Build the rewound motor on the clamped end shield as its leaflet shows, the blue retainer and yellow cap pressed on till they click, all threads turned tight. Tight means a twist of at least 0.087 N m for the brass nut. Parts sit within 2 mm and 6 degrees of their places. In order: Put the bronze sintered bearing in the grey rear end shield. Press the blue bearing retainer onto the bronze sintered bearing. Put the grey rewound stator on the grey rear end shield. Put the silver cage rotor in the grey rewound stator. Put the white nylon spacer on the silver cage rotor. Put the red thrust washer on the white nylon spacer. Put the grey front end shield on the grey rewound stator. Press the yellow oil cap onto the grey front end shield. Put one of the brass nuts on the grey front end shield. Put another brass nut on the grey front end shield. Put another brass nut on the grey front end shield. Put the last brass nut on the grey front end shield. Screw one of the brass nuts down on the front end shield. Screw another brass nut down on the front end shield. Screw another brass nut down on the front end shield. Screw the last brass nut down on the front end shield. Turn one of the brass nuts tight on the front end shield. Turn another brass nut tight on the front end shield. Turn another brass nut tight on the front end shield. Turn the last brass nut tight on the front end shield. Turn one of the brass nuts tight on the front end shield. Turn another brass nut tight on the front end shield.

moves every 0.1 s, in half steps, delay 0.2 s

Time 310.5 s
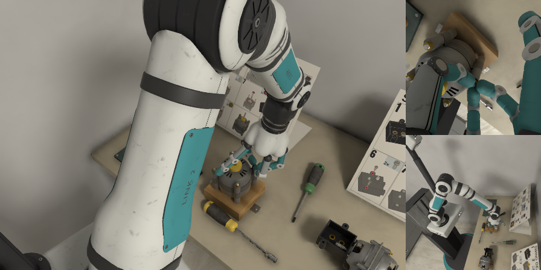C547 R524676385478598499556512418006t500490633i588471646m509508633r494509633l404469643e499541327

Rt500498500i501500500m501502500r499501500l500499500
Rt500497500m502502500r498502500l501500501
Rt500498500i509497495m500502500l494498496
R499498498503494500500i516495491r499501500l490497492
R499498498508460501500i516495490m498501500l492498494
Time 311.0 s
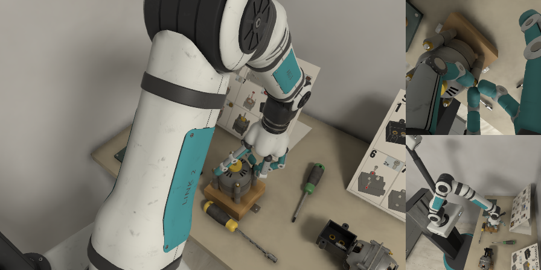C547 R524676385478598499556512418010t500487633i589471645m510509633r493511633l402468641e499541327

R499498496517424502500i513496490m498501499l493498494
R499500496521410501500i509497493l493498494
R500498497520416502500t500502500i507498494m498498500r501498500l494498494
R499498498511448501500t500505500m497496500r503496500
